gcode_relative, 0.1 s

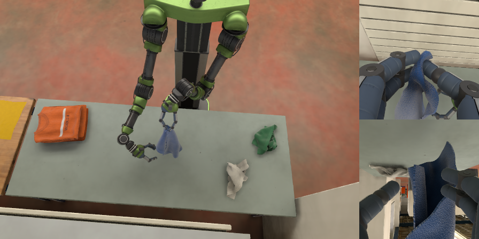R 658 -195 972, -14 81 -58, -97 -22 -8, 51, tips 0 -33 145, 12 35 146, -12 35 146. L 624 -96 1359, 88 0 -48, 0 -100 0, 0, tips 0 9 144, 12 -7 147, -12 -7 147. Base. Camera 1116 -14 2599, -40 -2 -91, -8 100 2

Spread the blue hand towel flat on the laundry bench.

T1 G91 G1 X1.2 Y8.8 Z-0.7 A-0.2 B1.1 C1.6 S54.2
